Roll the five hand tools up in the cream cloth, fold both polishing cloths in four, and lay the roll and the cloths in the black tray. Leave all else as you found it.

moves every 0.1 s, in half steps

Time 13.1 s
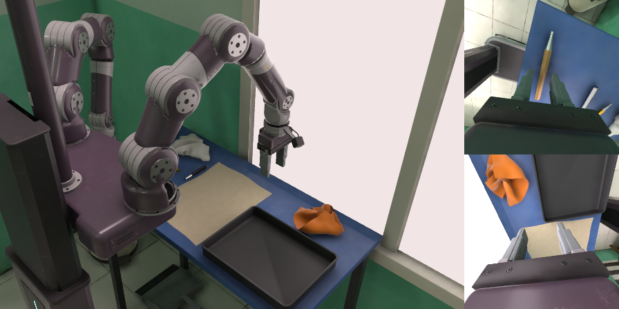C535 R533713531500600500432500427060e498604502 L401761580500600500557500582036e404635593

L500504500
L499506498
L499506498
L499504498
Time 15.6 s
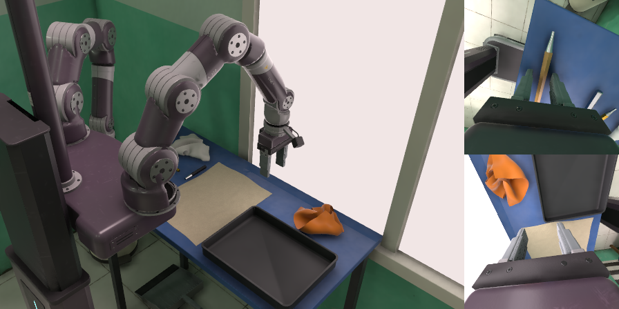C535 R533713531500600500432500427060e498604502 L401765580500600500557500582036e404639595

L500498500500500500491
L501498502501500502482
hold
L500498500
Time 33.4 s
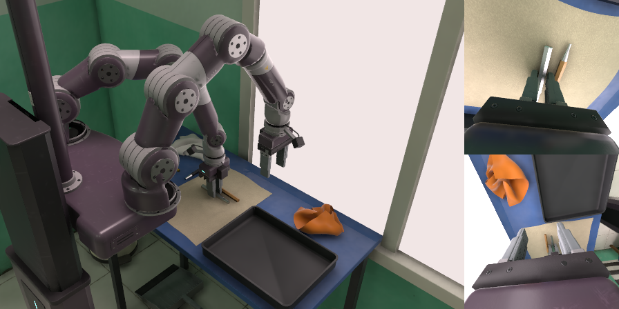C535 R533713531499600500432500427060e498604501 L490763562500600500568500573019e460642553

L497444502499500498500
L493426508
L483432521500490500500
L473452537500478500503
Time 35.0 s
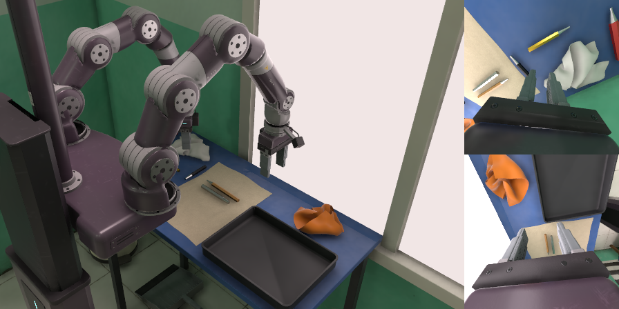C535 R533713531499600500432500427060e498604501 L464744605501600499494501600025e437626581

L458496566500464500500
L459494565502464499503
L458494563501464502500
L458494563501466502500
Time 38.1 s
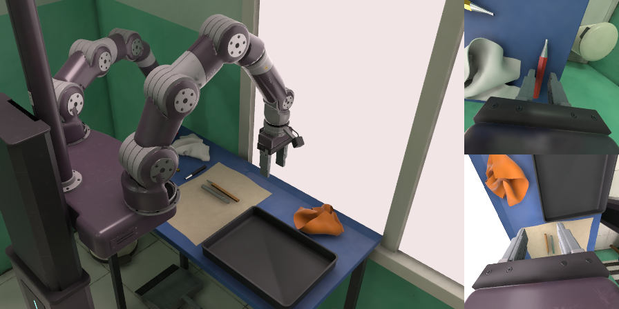C535 R533713531500600500432500427060e498604501 L439762644500600499427501569028e420650603

L498516494
L499510496
hold
hold
hold
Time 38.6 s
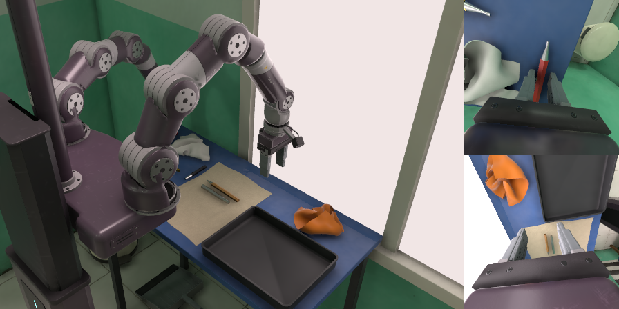C535 R533713531500600500432500427060e498604501 L439764643500600500427500569028e420652603

L498498497500498500472
hold
L499498498
hold
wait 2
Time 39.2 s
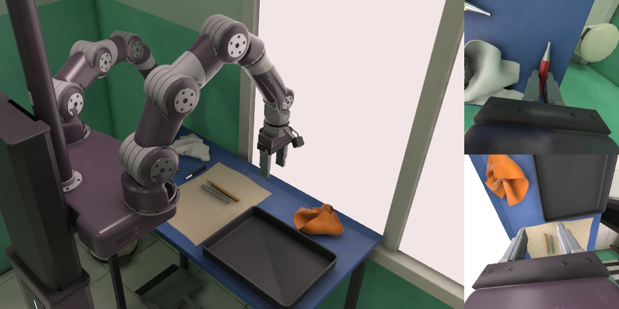C535 R533713531500600500432500427060e498604501 L439764643500600500427500568015e420652604

L499484498
L499468498
L500444497
L502424493500502500500
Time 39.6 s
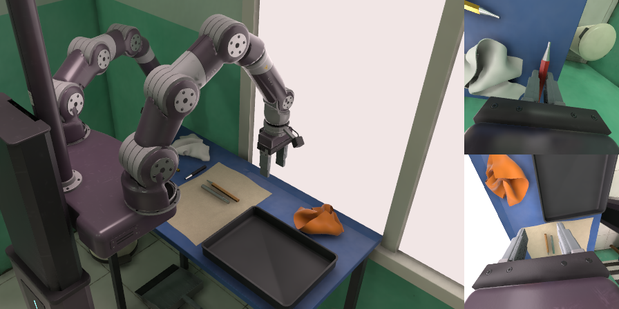C535 R533713531500600500432500427060e498604501 L439755643501600500427500568015e420646603

L509418485501504502500
L519426475500508503500
L528448468498518501500
L533470461498530501500
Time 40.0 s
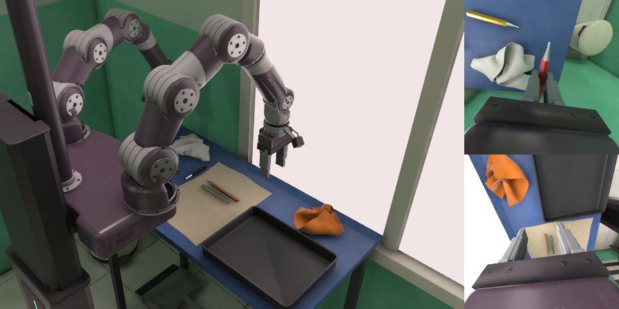C535 R533713531500600500432500427060e498604501 L443742638500600501434499575015e421633598

L539486452500534500500
L542496447499534498500
L544498446499534498500
L545500444500534500500
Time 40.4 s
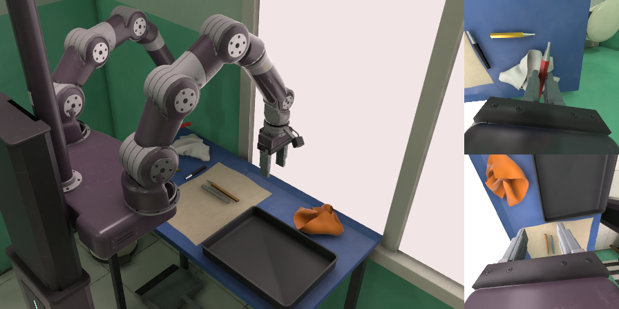C535 R533713531500600500432500427060e498604501 L453741627500600501456499590015e427629592

L547500443500534500500
L545500444500534500500
L545500444499534498500
L545500444499534498500
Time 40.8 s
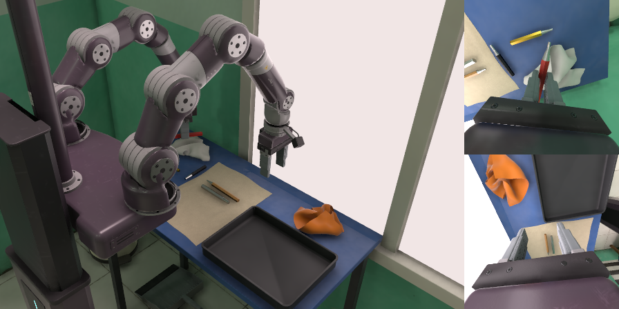C535 R533713531500600500432500427060e498604501 L463742615500600501481499598015e434628585

L545500444500534500500
L545500444500534500500
L545500444499534498500
L545500444499534498500
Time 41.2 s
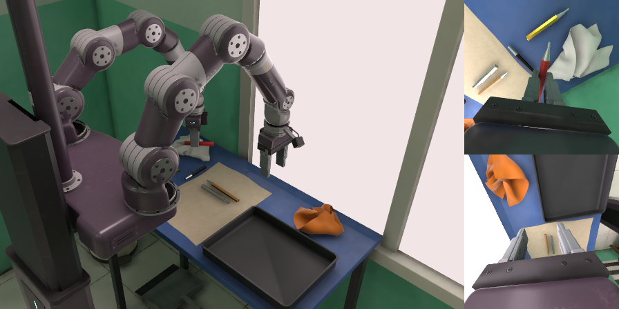C535 R533713531500600500432500427060e498604501 L472742604500600501503499600015e441628578

L544500446500534500500
L544500446500534500500
L545500444499534498500
L545500444499534498500
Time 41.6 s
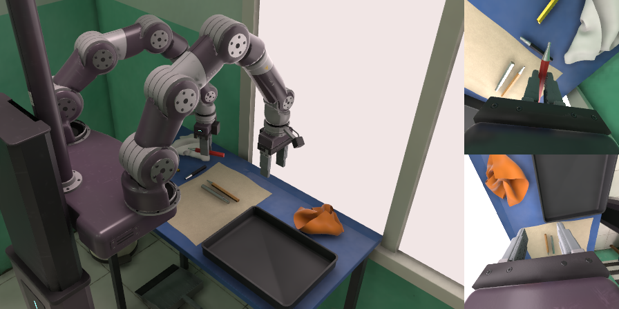C535 R533713531500600500432500427060e498604501 L483743591500600501532499595015e448629570

L544500446499534498500
L542500444498534501500
L542502447500534500500
L540504451499534498500
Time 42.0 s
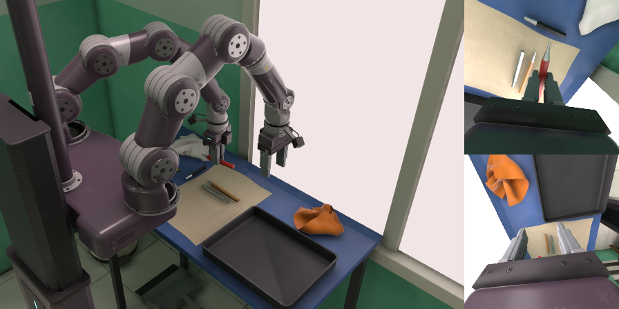C535 R533713531500600500432500427060e498604501 L493744579499600501556500583015e453631562

L535512454499532498500
L530522461499528498500
L520546474499516498500
L510564484
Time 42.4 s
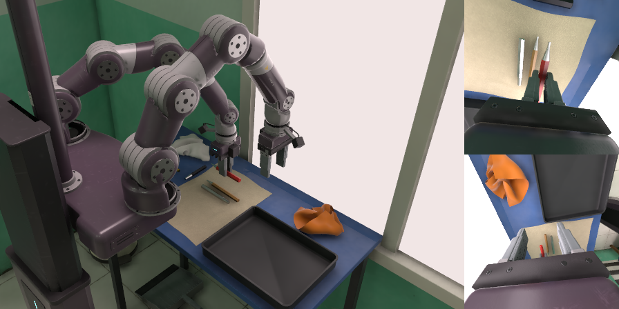C535 R533713531500600500432500427060e498604501 L499751572499600500569501573015e458637558

L502558493
L499538498
L496518501
L497504500502500499500
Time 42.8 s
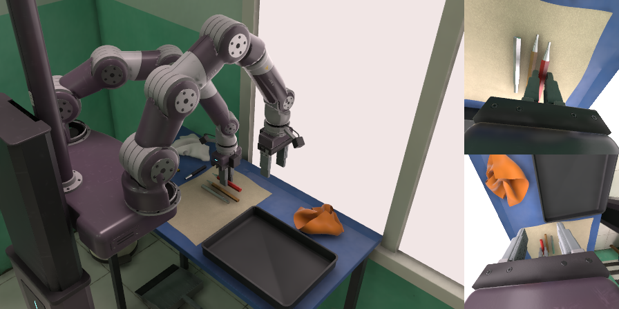C535 R533713531499600500432500427060e498604501 L500759571500600500569500573015e460645558

L497498500
hold
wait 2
L496498501
L497498502
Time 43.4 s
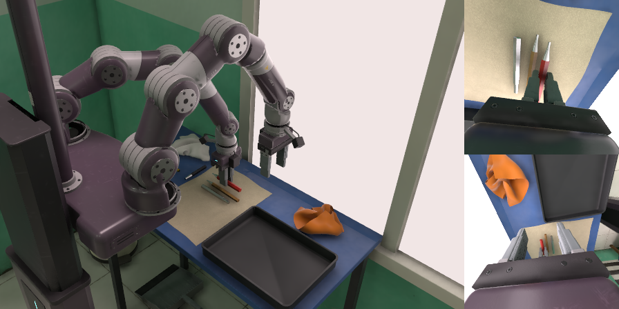C535 R533713531499600500432500427060e498604501 L500759571500600500569500573015e460645558

L497498502
hold
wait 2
L497500500
L498504501
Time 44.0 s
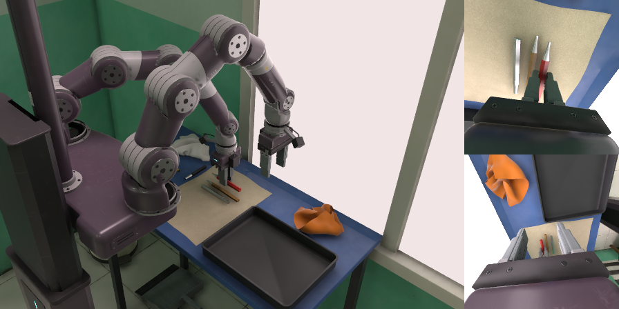C535 R533713531499600500432500427060e498604501 L499759572500600500569500573015e460645558

L501508502
L501512502
L501514502
L502514503
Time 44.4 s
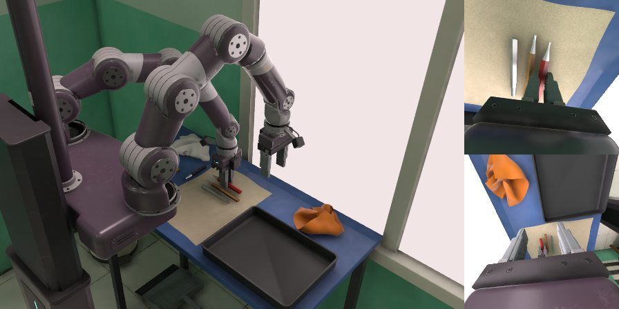C535 R533713531499600500432500427060e498604501 L500762572500600500569500573015e461648558

L500510503
L500504503499498498500
hold
L499498498500500500500
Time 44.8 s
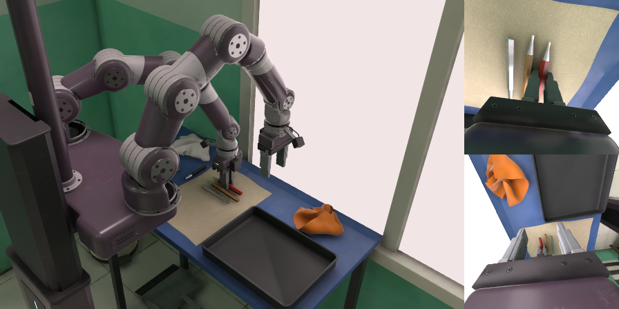C535 R533713531499600500432500427060e498604501 L500764573500600500568500573015e461650559

L499498498
hold
hold
hold
L498498501500500500510
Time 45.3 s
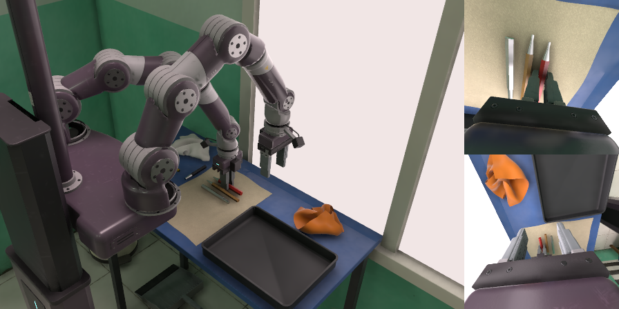C535 R533713531499600500432500427060e498604501 L501764572500600500568500573015e461650559

L500496503500500500505
hold
hold
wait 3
L497492500
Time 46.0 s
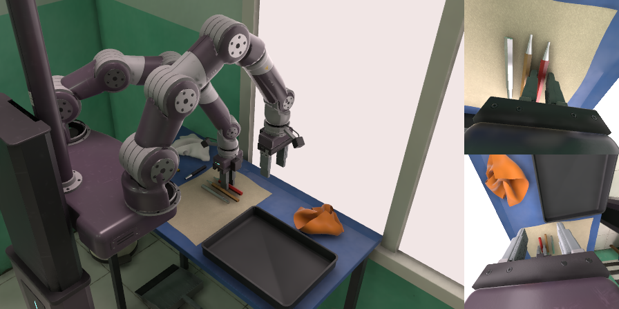C535 R533713531499600500432500427060e498604501 L501763573500600500568500573020e461650559

L497484500499500498512
L492476496
L488472491500500500533
L483478485
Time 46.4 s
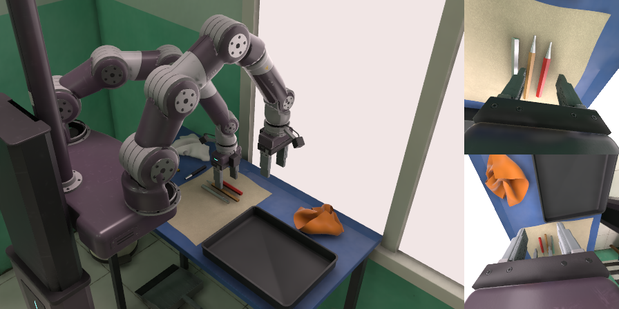C535 R533713531499600500432500427060e498604501 L499758572500600500568500573065e460646559

L480490480500500500528
L478498479
L481502482
L489506489
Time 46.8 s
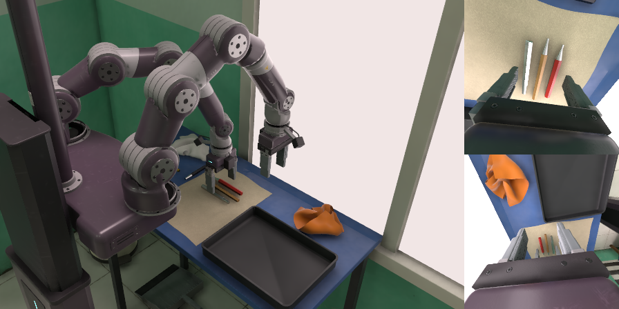C535 R533713531499600500432500427060e498604501 L496758568500600500568500573090e459642556

L495510497
L496508498
hold
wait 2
L497500500
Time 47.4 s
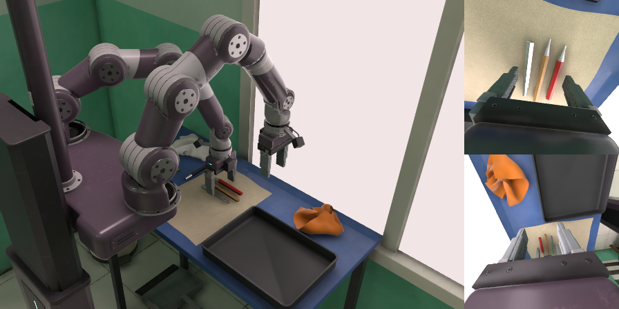C535 R533713531499600500432500427060e498604501 L495760567500600500568500573090e460643556

L498504501
L500512500
L500514500
L500512500502500499500
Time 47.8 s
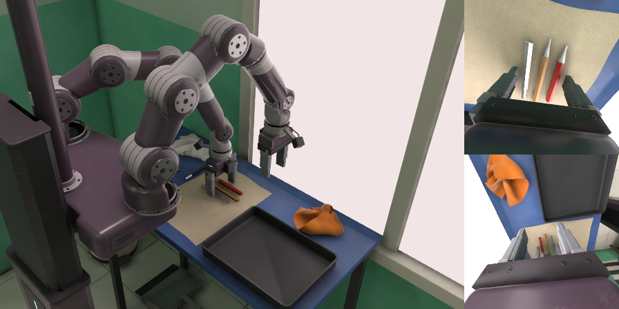C535 R533713531499600500432500427060e498604501 L496762567500600500568500573090e460646556

L498508501
hold
hold
hold
L499498498500500500493
